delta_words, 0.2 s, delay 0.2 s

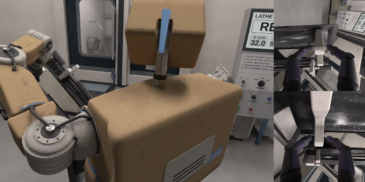R -205 749 850, -66 58 48, -60 -79 12, 41, tips 0 -29 146, 0 28 146. L -535 294 826, -65 57 51, -60 -79 12, 40, tips 0 29 146, 0 -28 147. Base. Camera 1525, 2 40 92, 100 -4 0

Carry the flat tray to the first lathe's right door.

R left 1 down 1 away 1 tipaway 0 open 1t500500499i500500500 L right 1 down 1 tipaway 0t500500500i500500500 B500500500
